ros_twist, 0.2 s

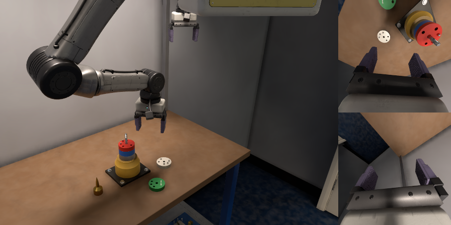R 460 18 438, 0 0 -100, 0 100 0, 94. L 183 209 180, 0 0 -100, 39 92 0, 78. Base. Camera -655 354 647, 87 -22 -43, -24 -97 2

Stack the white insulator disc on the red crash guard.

right_twist: {linear: {x: 0.000, y: 0.000, z: 0.000}, angular: {x: 0.00, y: 0.00, z: 0.00}}
right_gripper: {position: 0.094}
left_twist: {linear: {x: 0.023, y: -0.165, z: -0.209}, angular: {x: 0.01, y: 0.00, z: -0.31}}
left_gripper: {position: 0.078}
cmd_vel: {linear: {x: 0.000, y: 0.000}, angular: {z: 0.00}}
